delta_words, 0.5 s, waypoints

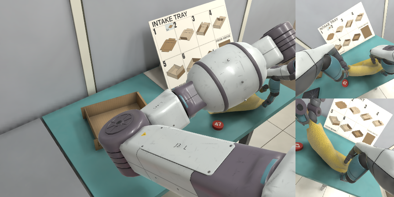R 426 679 797, -10 99 -7, -56 0 83, 25, tips 22 26 153, 22 89 155, 9 54 93. L 300 552 717, 8 100 5, 57 -1 -82, 0, tips 22 -41 152, 28 -58 153, 9 -56 78. Base. Camera 710, 0 65 76, 100 1 0

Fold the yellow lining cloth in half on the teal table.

R right 0 close 11t500507500i501491500m500500500 L right 0t502485496i500513495m500500500 B500500500
